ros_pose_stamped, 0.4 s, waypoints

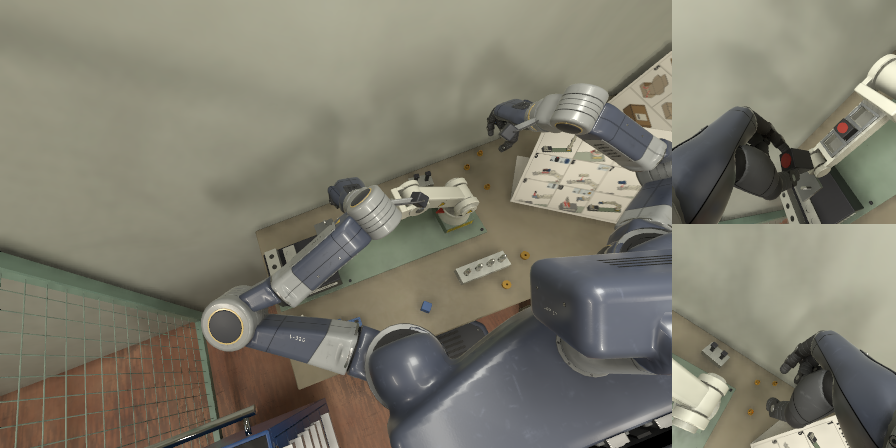R 474 -219 363, 0 0 -100, 100 0 0, 21, tips 15 21 124, 15 72 126, 6 43 74, -10 40 66, -21 39 59. L 426 182 377, 2 20 -98, -99 11 0, 11, tips 15 -28 124, 16 -64 126, 6 -45 63, -10 -43 56, -22 -42 51. Base. Camera 98 245 1065, 41 -3 -91, -34 -93 -13
right_pose: {position: {x: 0.4739, y: -0.2189, z: 0.3626}, orientation: {x: 0.708, y: 0.706, z: 0.000, w: 0.001}}
right_gripper: {position: 0.0211}
right_thumb: {thumb_x: 0.0151, thumb_y: 0.0215, thumb_z: 0.1245}
right_index: {index_x: 0.0150, index_y: 0.0721, index_z: 0.1258}
right_middle: {middle_x: 0.0062, middle_y: 0.0431, middle_z: 0.0741}
right_ring: {ring_x: -0.0096, ring_y: 0.0401, ring_z: 0.0656}
right_little: {little_x: -0.0214, little_y: 0.0393, little_z: 0.0594}
left_pose: {position: {x: 0.4258, y: 0.1816, z: 0.3775}, orientation: {x: -0.662, y: 0.742, z: 0.068, w: 0.074}}
left_gripper: {position: 0.0112}
left_thumb: {thumb_x: 0.0154, thumb_y: -0.0285, thumb_z: 0.1244}
left_index: {index_x: 0.0156, index_y: -0.0644, index_z: 0.1256}
left_middle: {middle_x: 0.0064, middle_y: -0.0449, middle_z: 0.0626}
left_ring: {ring_x: -0.0104, ring_y: -0.0431, ring_z: 0.0556}
left_little: {little_x: -0.0221, little_y: -0.0419, little_z: 0.0509}
base: {forward: 0.0000, left: 0.0000, turn_left: 0.000}

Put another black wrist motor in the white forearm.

right_pose: {position: {x: 0.4738, y: -0.2189, z: 0.3625}, orientation: {x: 0.708, y: 0.706, z: 0.000, w: 0.000}}
right_gripper: {position: 0.0213}
right_thumb: {thumb_x: 0.0150, thumb_y: 0.0216, thumb_z: 0.1245}
right_index: {index_x: 0.0149, index_y: 0.0717, index_z: 0.1258}
right_middle: {middle_x: 0.0061, middle_y: 0.0431, middle_z: 0.0747}
right_ring: {ring_x: -0.0096, ring_y: 0.0401, ring_z: 0.0658}
right_little: {little_x: -0.0209, little_y: 0.0391, little_z: 0.0587}
left_pose: {position: {x: 0.4445, y: 0.1532, z: 0.3390}, orientation: {x: -0.759, y: 0.639, z: 0.097, w: 0.080}}
left_gripper: {position: 0.0000}
left_thumb: {thumb_x: 0.0162, thumb_y: -0.0469, thumb_z: 0.1186}
left_index: {index_x: 0.0182, index_y: -0.0465, index_z: 0.1195}
left_ring: {ring_x: -0.0106, ring_y: -0.0435, ring_z: 0.0553}
left_little: {little_x: -0.0215, little_y: -0.0412, little_z: 0.0510}
